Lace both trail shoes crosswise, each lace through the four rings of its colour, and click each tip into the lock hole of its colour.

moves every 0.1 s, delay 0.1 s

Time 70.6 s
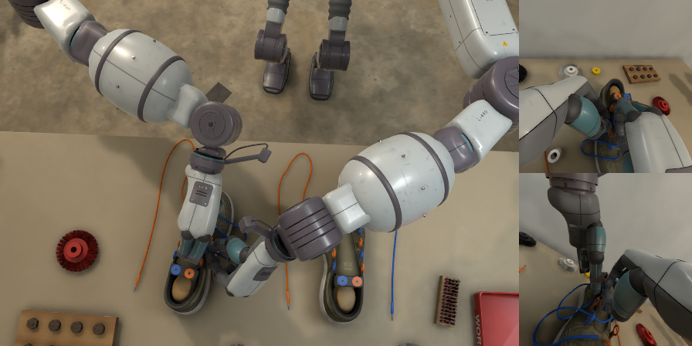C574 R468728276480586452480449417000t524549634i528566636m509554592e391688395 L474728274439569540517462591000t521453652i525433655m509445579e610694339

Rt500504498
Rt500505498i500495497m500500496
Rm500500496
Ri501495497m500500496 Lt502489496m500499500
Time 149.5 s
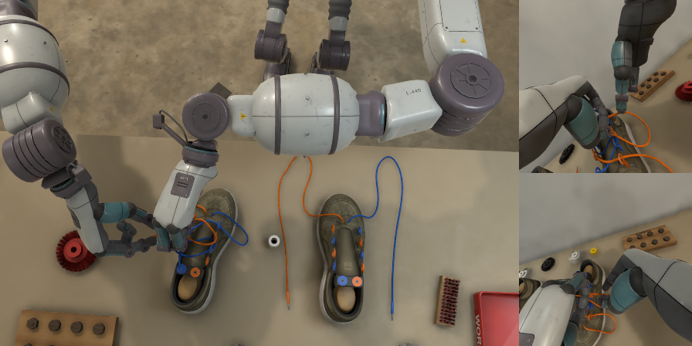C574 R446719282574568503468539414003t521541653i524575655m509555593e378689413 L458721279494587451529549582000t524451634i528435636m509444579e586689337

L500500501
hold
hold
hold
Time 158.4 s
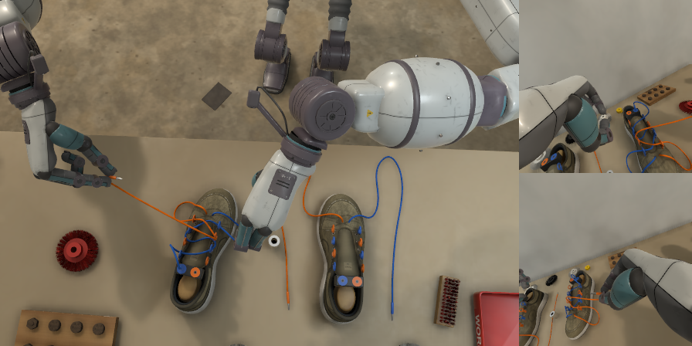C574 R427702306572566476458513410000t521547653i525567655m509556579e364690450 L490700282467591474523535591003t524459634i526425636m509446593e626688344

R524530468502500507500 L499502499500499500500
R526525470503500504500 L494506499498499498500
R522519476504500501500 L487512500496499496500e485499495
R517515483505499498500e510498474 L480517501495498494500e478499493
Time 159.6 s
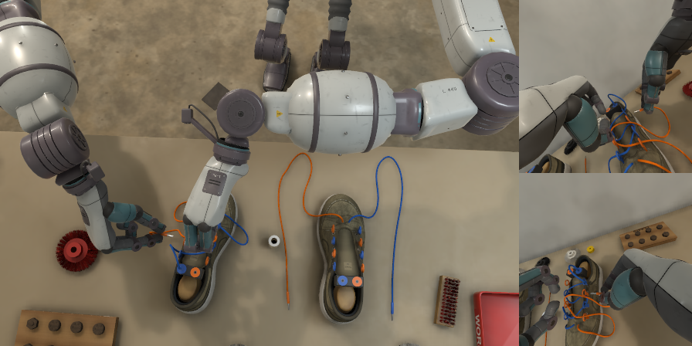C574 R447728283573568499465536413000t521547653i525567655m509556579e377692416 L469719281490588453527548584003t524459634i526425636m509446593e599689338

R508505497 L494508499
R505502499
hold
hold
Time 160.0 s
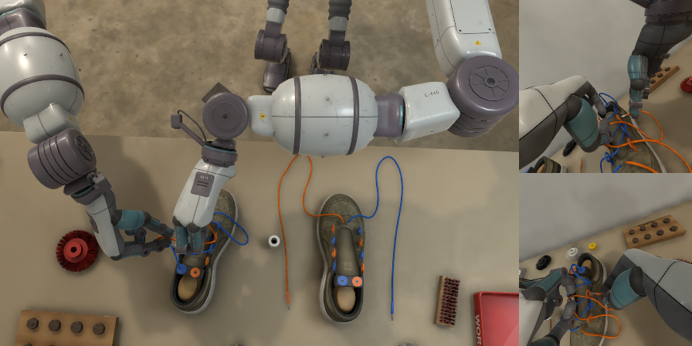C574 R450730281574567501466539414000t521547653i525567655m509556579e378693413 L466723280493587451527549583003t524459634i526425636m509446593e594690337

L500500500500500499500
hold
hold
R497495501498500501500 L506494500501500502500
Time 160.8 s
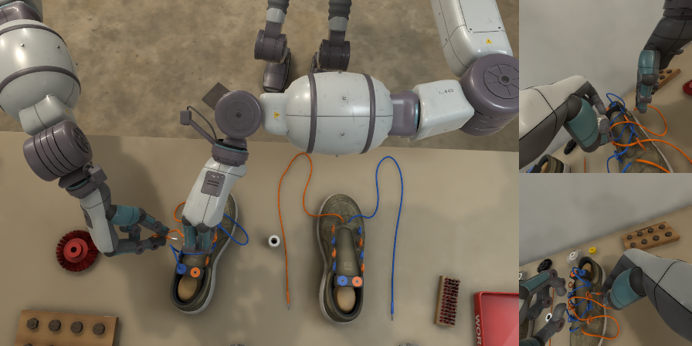C574 R448725282573568496464533413000t521547653i525567655m509556579e376692416 L471718281488588455526547584003t524459634i526425636m509446593e602689338

R487469507490503504500 L534467502509503510500
R487468507491503503500 L532470501509503509500
R489467508492502501500 L527475501508503508500
R494460509493502496500e493494517 L519483499506502506500
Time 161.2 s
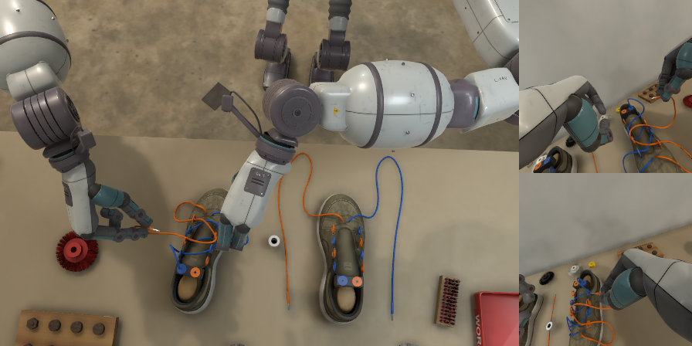C574 R443713284569571484458520411000t521547653i525567655m509556579e373688424 L484706282474591466524540589003t524459634i526425636m509446593e620687342

R500454511495501492500e495490514 L509491500503501503500
R501451512496500490500 L503497500
R503450513496500489500
R502456517497500489500
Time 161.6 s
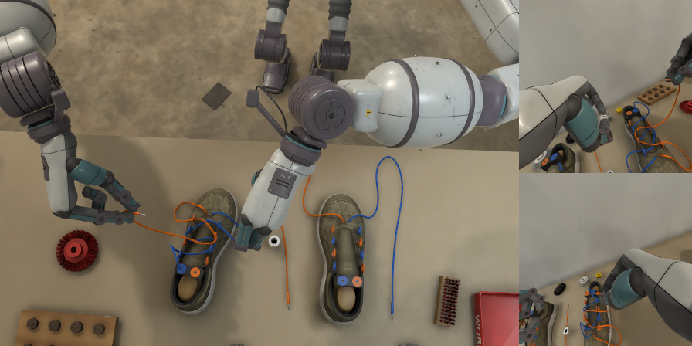C574 R441691289574562475458514410000t521547653i525567655m509556579e370685430 L490699282467591474523535591003t524459634i526425636m509446593e626687344

R501464522498500490500
R496481532498500493500
R491499540499500496500
R486515535500499500500e489508537
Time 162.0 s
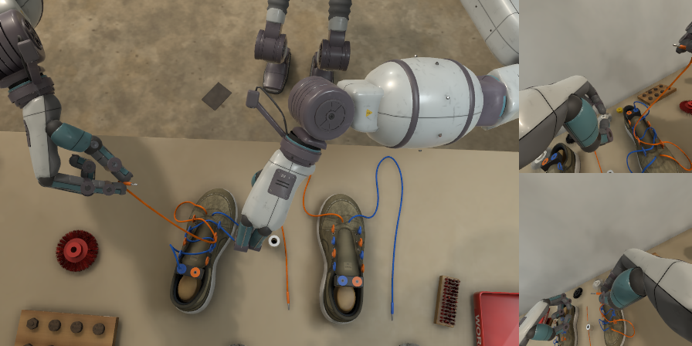C574 R442676299581551472459516410000t521547653i525567655m509556579e367685439 L490700282467591474523535591003t524459634i526425636m509446593e626687344

R483527523501499504500e492506527
R480538507503499508500e496506514
R477545495504499512500e499506503 Le500498500
R478546490504499513500e500503497
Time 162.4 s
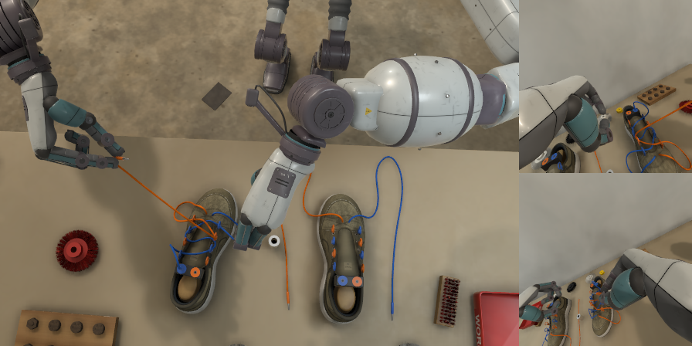C574 R434686309579555473458515410000t521547653i525567655m509556579e364689452 L490700282467591474523535591003t524459634i526425636m509446593e626688344

R481545489504500513500e502504491 L500499500
R493541484504500511500e503504484
R507536477503500509500e506501474
R519532470502500508500e509499466 L500502499
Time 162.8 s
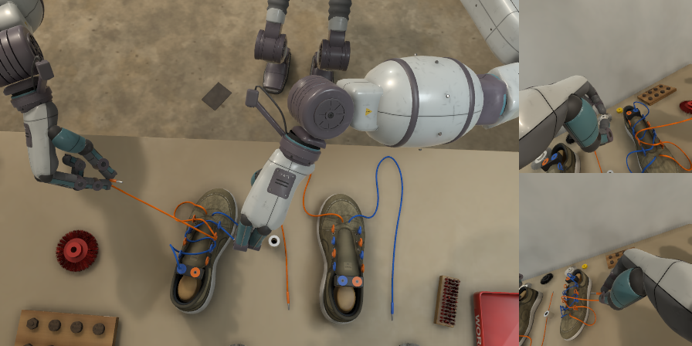C574 R427706304568570477457513411000t521547653i525567655m509556579e364691448 L490699282467591474523535591003t524459634i526425636m509446593e626687344

R526528468502500506500 L497504499
R525522473504500503500 L491509500498499497500
R520517479505500499500 L483514500495498495500
R515512485506499497500 L477519500493498493500
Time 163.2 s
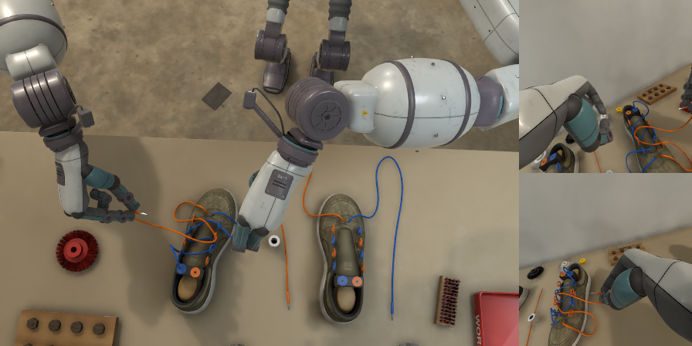C574 R436719292562576481457514411000t521547653i525567655m509556579e369690432 L489701282469591473523535591003t524459634i526425636m509446593e624687343

R512511488507498495500 L474523500493498492500e471500492
R512510489507498495500 L474524499493498492500e467500492
R512510489507498495500 L474524499492497492500e467500493
R512510489507498495500 L474525500492497492500
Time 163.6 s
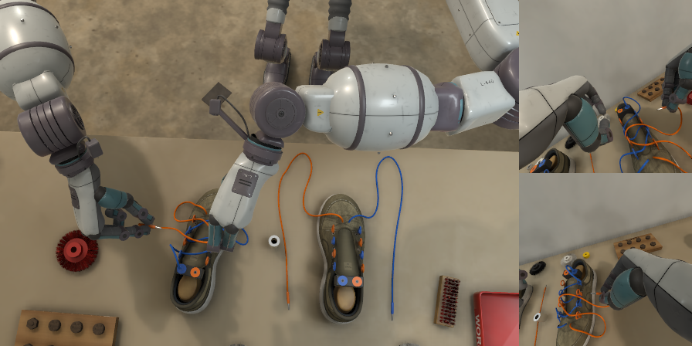C574 R442724286567573491460525412000t521547653i525567655m509556579e373691422 L478710281480590463525542587003t524459634i526425636m509446593e612688340

R511510489507499495500 L474522500493498492500
R511510491506499496500 L479521499494498493500
R511508493504499497500 L485515499495499496500
R509505496 L492509499498500498500e490500499
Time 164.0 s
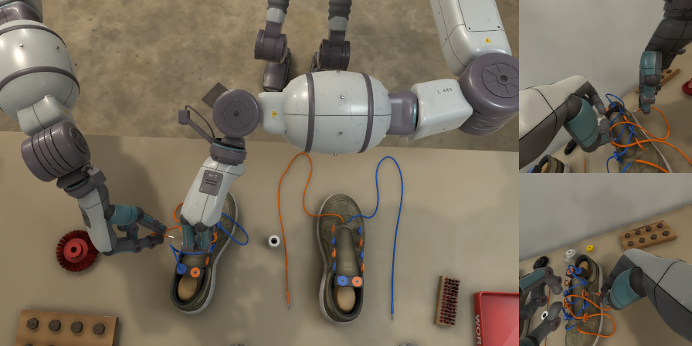C574 R447728282572569500465537414000t521547653i525567655m509556579e377692414 L468720281491588453527548584003t524459634i526425636m509446593e597689338

R506503498 L497504499
L499501500
R501500500
hold
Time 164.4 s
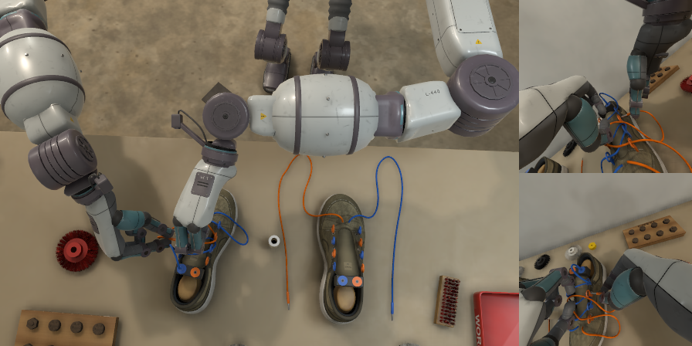C574 R450730281573568501465539415000t521547653i525567655m509556579e379693412 L466723280493587451528549583003t524459634i526425636m509446593e594690337

hold
hold
L499500498497500501500
R500499500500500501500 L498499496494501502500
L496499492491501503500
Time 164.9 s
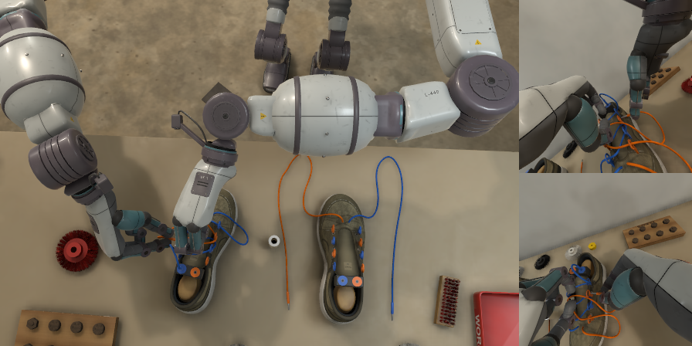C574 R450730281573568501465539414000t521547653i525567655m509556579e379693412 L466723280492586449527551582003t524459634i526425636m509446593e594690337

R501499500500499501500 L495499490488502504500
R501500500 L495501491488502503500e502508500
R501499499500499501500 L496503492489502503500e502507500
L496505495493502502500
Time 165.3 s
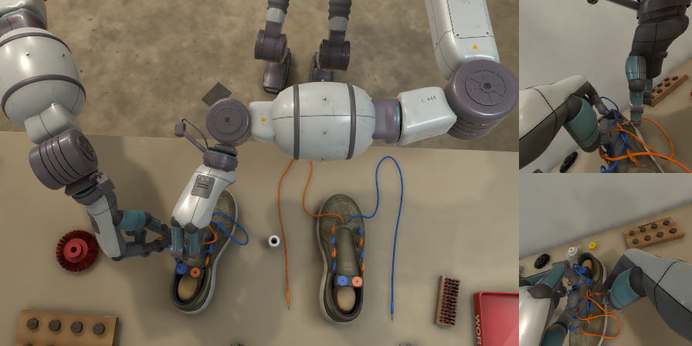C574 R450729281572569502466538414000t521547653i525567655m509556579e379693412 L464722276487577437527563572003t524459634i526425636m509446593e595694337

R501500500 L498509498497501501500
R502500500 L499508501
R503499500 L500508503501499500500
R504499499 L500506504503499499500
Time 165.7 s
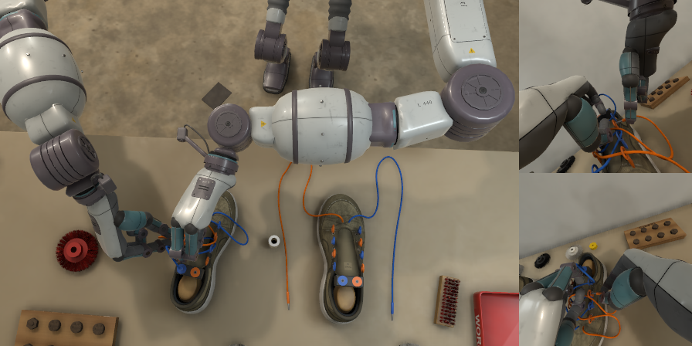C574 R451729281572570502466538414000t521547653i525567655m509556579e379693411 L462725274485572433527569568003t524459634i526425636m509446593e595697337

R504499499 L500505505505499499500
R505499499 L501504505508498499500
R505498499 L501505504510497498500e494493499
R506498498e502496497 L500503503509497498500
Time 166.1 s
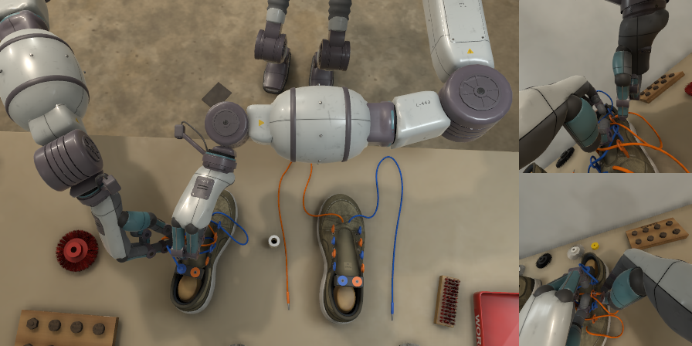C574 R453728280572570502466538414000t521547653i525567655m509556579e380692410 L463728277488579439526561575003t524459634i526425636m509446593e594697337

R506499498 L500501502508498498500
R506497499 L500499502507498498500
R504499500 L500501501505499499500
R502499499
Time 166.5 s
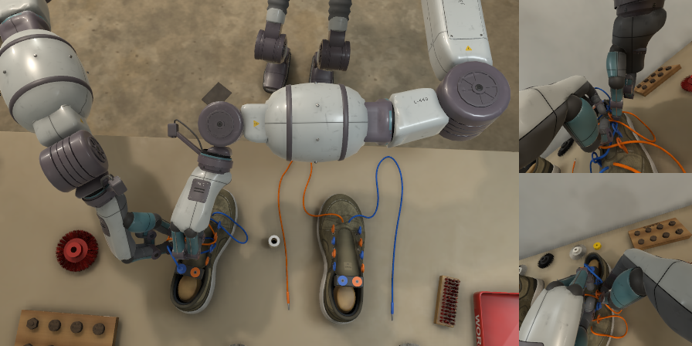C574 R455728280572570502466538414000t521547653i525567655m509556579e381691409 L463729278492585448525553581003t524459634i526425636m509446593e591694337

hold
hold
hold
hold
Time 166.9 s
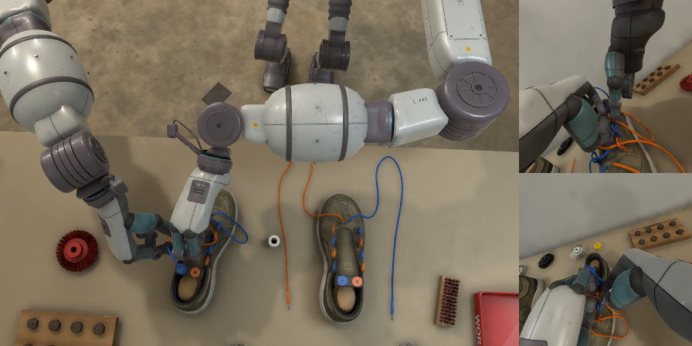C574 R456728279572570502466538414000t521547653i525567655m509556579e381691408 L463729278492586449525551582003t524459634i526425636m509446593e591694337

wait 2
R500501500499500498500 L500499500500500498500
R499501501498501496500 L499499500500499495500
R498502501497501494500 L498498501501499492500
R498502502496501492500 L498498501501499490500
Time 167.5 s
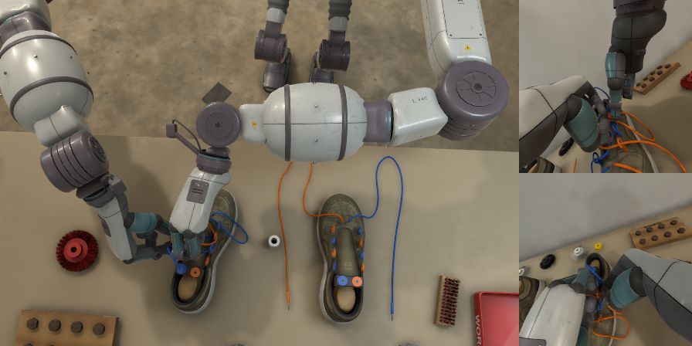C574 R456728279574568501466538414000t521547653i525567655m509556579e380692409 L463729278495586449526550582003t524459634i526425636m509446593e590693337

R499504502495501490500 L498497501501499489500
R499503501495501490500 L498498501502499489500e482486501
R499503501496501492500 L498498501501499491500
R500501501497501495500 L499498500500499494500
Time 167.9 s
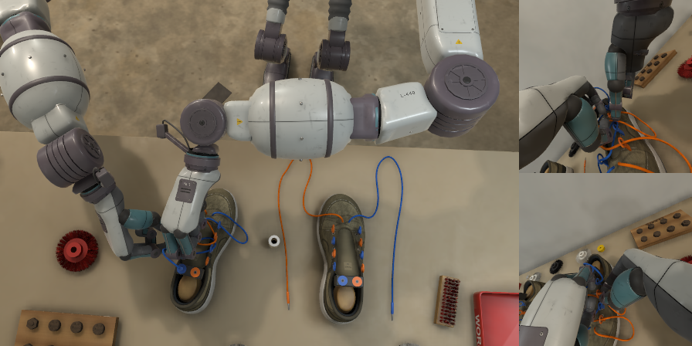C574 R456728280581559496470536412000t521547653i525567655m509556579e377698414 L463728278507586450532545583003t524459634i526425636m509446593e583688337

hold
R500500500500500499500
R500501500
hold
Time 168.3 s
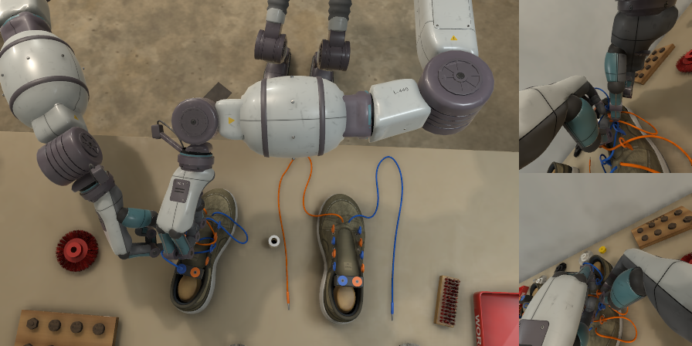C574 R456729280584553494471535411000t521547653i525567655m509556579e376700416 L463728278514586451534542584003t524459634i526425636m509446593e581686337

hold
hold
hold
Lt500497500i501504500
Lt500495500i501505500
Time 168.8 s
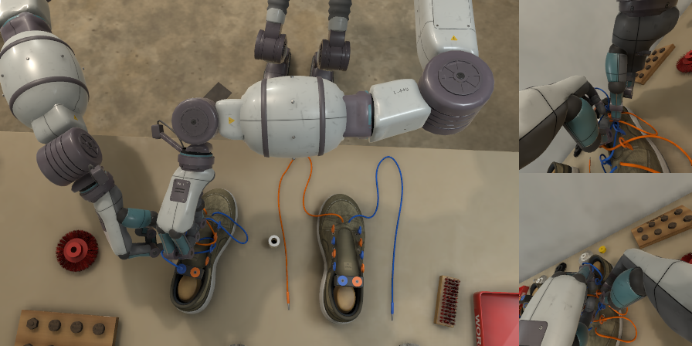C574 R456729280584553494471535411000t521547653i525567655m509556579e376700416 L463728278514586451534542584003t524459633i526425636m509446593e581686337

Li501505500
Lt500496500i501505500
Lt500496500i500505500
Li500505500
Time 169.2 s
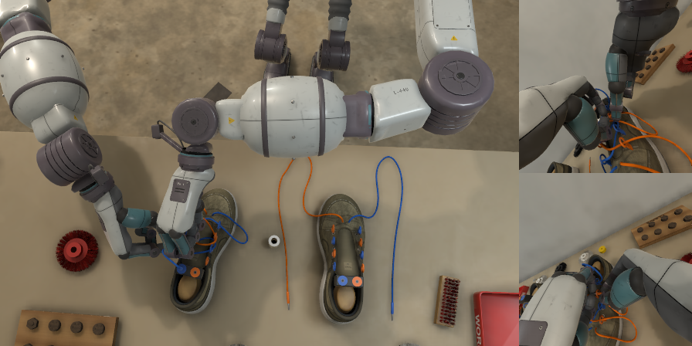C574 R456729280584553494471535411000t521547653i525567655m509556579e376700416 L463728278514586451534542584000t524454634i528431636m509446593e581686337

Lt500496500i500505499
Lt500500499i500501499
Lt500497498i501504498m500500499
Lt500496498m500500497
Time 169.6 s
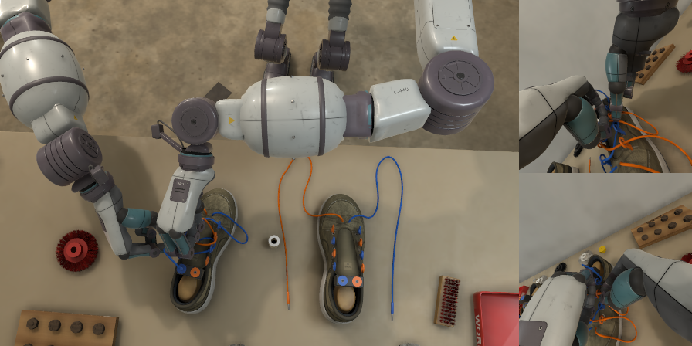C574 R456729280584553494471535411000t521547653i525567655m509556579e376700416 L463728278514586451534542584000t524452634i528434636m509446593e581686337

Li501504498m500500496
Li501504498m500500496
Lt501495497i501505497m500500496
Li501506497m500500496
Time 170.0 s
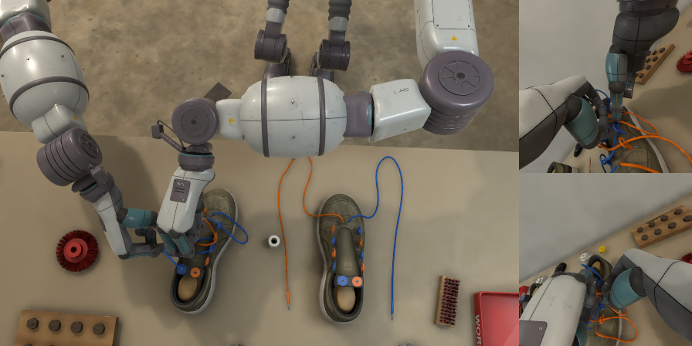C574 R456729280584553494471535411000t521547653i525567655m509556579e376700416 L463728278514586451534542584000t524451634i528435636m509446589e581686337

hold
Lt501493496i501507496m500499497
hold
Lt501492496i501507496m500499497
hold
Rt501514495i502486495m500500501 Lt501491496i501508495m500500497
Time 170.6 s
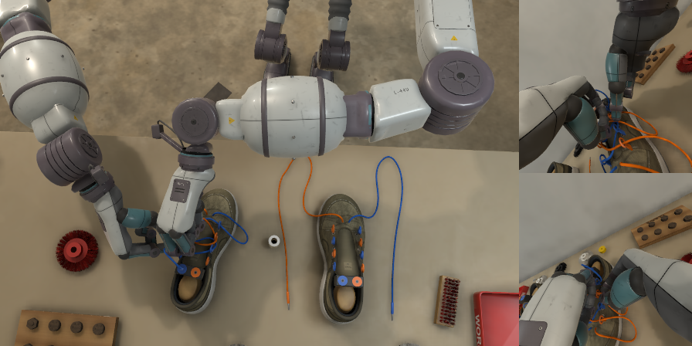C574 R456729280584553494471535411000t521547653i525567655m509556579e376700416 L463728278514586451534542584000t524451633i528435636m509445583e581686337

Rt501507497i501494497m500499505
Rt500498499i499505499m500500507
Rt500494500i499508500m500498510 Lt502491495i502509494m500499498
Rt500493501i499508500m500499510 L500500500i502508495
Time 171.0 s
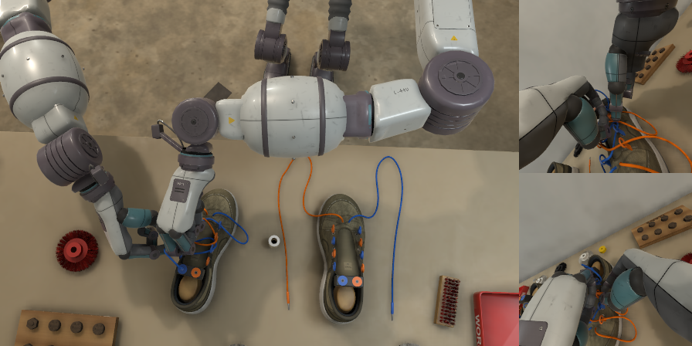C574 R456729280584553494471535411000t521546653i524570655m509555584e376700416 L463728278514586451534542584000t524451633i528435636m509445580e581686337

Lt501493496i501507496m500500499
Rt501498500i500501500m500500503
Rm500501501 Lt501492496i501508495m500501501
R499500500t500501500
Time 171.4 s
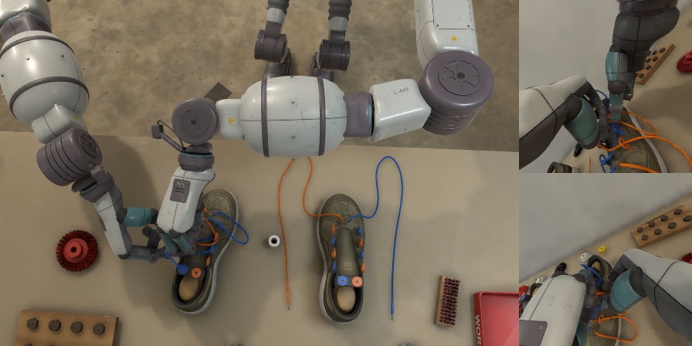C574 R456729280584553494471535411004t521541653i524576655m509554592e376700416 L463728278514586451534542584000t524451633i528435636m509444579e581686337

R497499500 Lt502491495i502509494
R494498501
R491498502 L500500500
R489498502 L502499500501500501500m500499499
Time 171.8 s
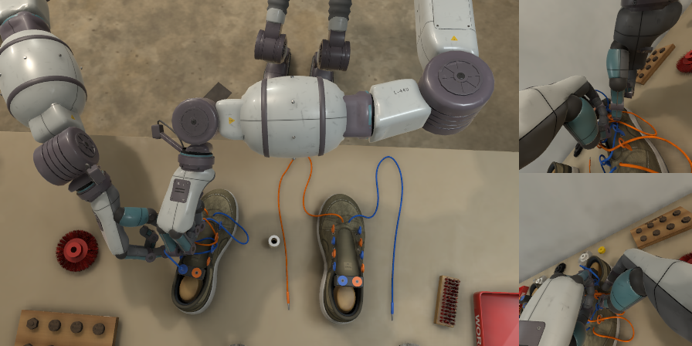C574 R454728280584553494471535411003t521541654i524575655m509555593e376700416 L463728278514586451534542584000t524451633i528435636m509445580e581686337

R489497501 L504499499501501502500
R490497501 L506498498501501503500
R491497501 L508497498501501504500
R492497501 L509498498501501505500e515501500
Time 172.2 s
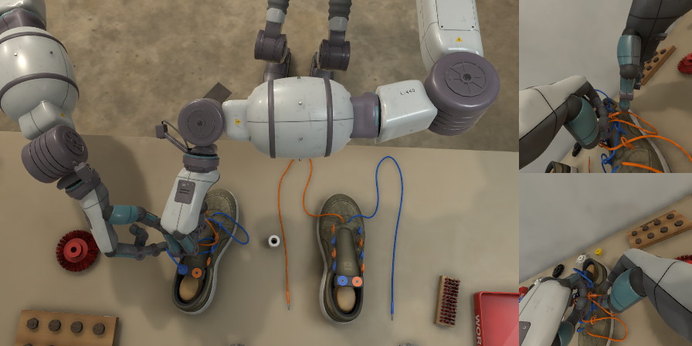C574 R449727281584553494471535411003t521541654i524575655m509555593e375700418 L465727278511587452533542584000t524451633i528435636m509444579e584687337

R492497501 L508498497500501505500
R492498501 L507498497500501504500
R494499500 L505499499501501503500
R496500500 L503499499
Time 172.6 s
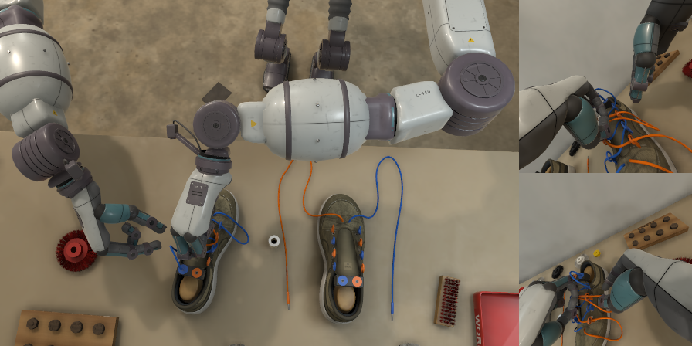C574 R446726281584553494471535411003t521541654i524575655m509555593e374700419 L468726277504588452532544584000t524451633i528435636m509444579e590688337

hold
hold
hold
hold
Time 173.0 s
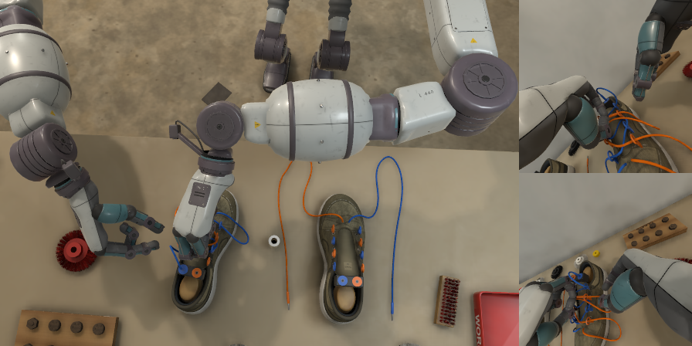C574 R445726281584553494471535411003t521541654i524575655m509555593e374700420 L468726277503588453532544584000t524451633i528435636m509444579e591688337

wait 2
L501499500
L503498500
L505496500
L506495500
L506493499
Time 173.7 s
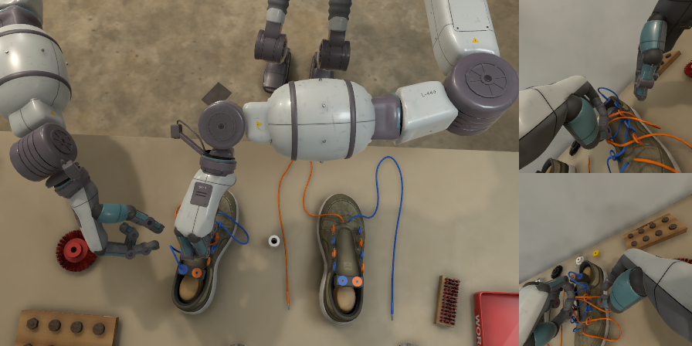C574 R445726281584553494471535411003t521541654i524575655m509555593e374700420 L469725277503588453532544584000t524451633i528435636m509444579e593688337

R500499500499500500500 L507493499500500501500
R502496500497501503500 L507493498502501503500
R504493501495502507500 L506495497503502506500
R508487502492502511500e498484505 L504496496505503510500e517505501
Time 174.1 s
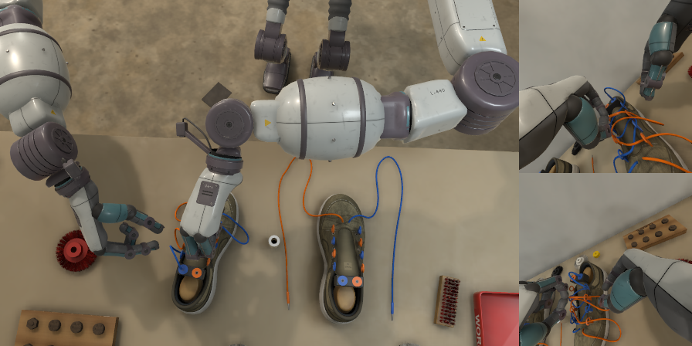C574 R445726281583555492470533410003t521541654i524575655m509555593e374700420 L472722276501589454531544584000t524451633i528435636m509444579e596688338

R511483502490502515500 L502497495508505513500
R513480502488503518500 L501496494509505515500
R513482502488504519500 L502498494508505516500
R512482502488503518500 L501498494508506516500
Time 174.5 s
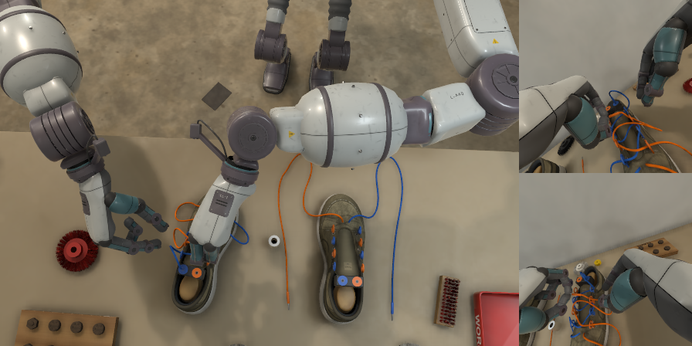C574 R449720282570569480462512408003t521541654i524575655m509555593e373693422 L472721275483592464529540587000t524451633i528435636m509444579e604692338

R512482502488503518500 L501499493509506516500e518518503
R513482502487503518500 L500499493509506517500e518517504
R513482502487503518500 L500499494509505517500
R513482502488503518500 L500499494508505517500
